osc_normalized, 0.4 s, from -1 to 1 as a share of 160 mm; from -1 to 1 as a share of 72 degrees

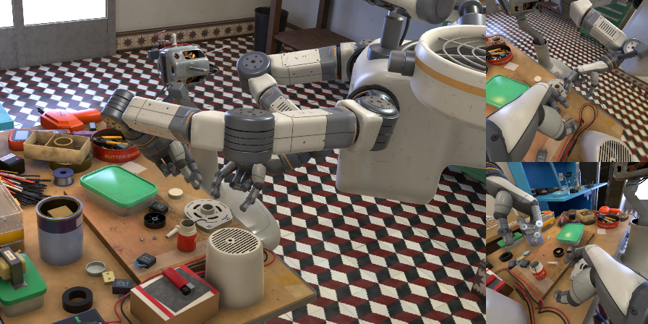R 317 119 104, 34 62 -71, 90 -44 4, 59, tips 15 10 124, 24 83 125, 6 83 125, -10 40 66, -21 39 59. L 378 197 181, -65 14 -74, -10 96 27, 19, tips 15 -23 124, 15 -70 125, 7 -43 74, -10 -40 66, -22 -39 59. Camera 151 1304 826, 11 -88 -47, -98 -17 9

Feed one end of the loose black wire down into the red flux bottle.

done
